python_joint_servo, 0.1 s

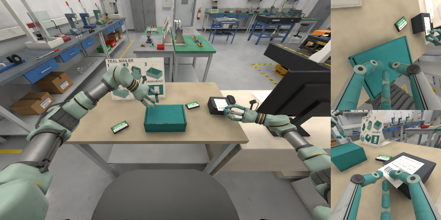R joints 31 56 -31 67 -58 63 -159, 594 -381 81, 62 75 -25, 52 -63 -58, 18, tips 0 -16 147, 15 9 147, -15 8 147. L joints 69 30 -59 86 -119 89 -55, 595 60 149, 15 -58 -80, 19 -78 60, 14, tips 0 15 147, 13 -7 147, -13 -8 147. Torso joints 391. Base. Head 0 45. Camera 108 -2 578, 70 0 -71, 0 -100 0
right.servo_j([0.534, 0.977, -0.534, 1.164, -1.019, 1.098, -2.769])
right.gripper.move(0.018)
right.move_thumb(0.000, -0.016, 0.147)
right.move_index(0.015, 0.009, 0.147)
right.move_middle(-0.015, 0.008, 0.147)
left.servo_j([1.209, 0.524, -1.024, 1.493, -2.084, 1.559, -0.960])
left.gripper.move(0.014)
left.move_thumb(0.000, 0.015, 0.147)
left.move_index(0.013, -0.007, 0.147)
left.move_middle(-0.013, -0.008, 0.147)
torso.move(0.391)
base.move(0.000, 0.000, 0.000)
head.move(-0.001, 0.785)

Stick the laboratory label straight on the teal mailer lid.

right.servo_j([0.589, 0.945, -0.559, 1.107, -1.047, 1.121, -2.775])
right.gripper.move(0.009)
right.move_thumb(0.000, -0.011, 0.147)
right.move_index(0.011, 0.006, 0.147)
right.move_middle(-0.010, 0.006, 0.147)
left.servo_j([1.209, 0.525, -1.024, 1.496, -2.085, 1.559, -0.957])
left.move_index(0.013, -0.008, 0.147)
head.move(0.000, 0.785)
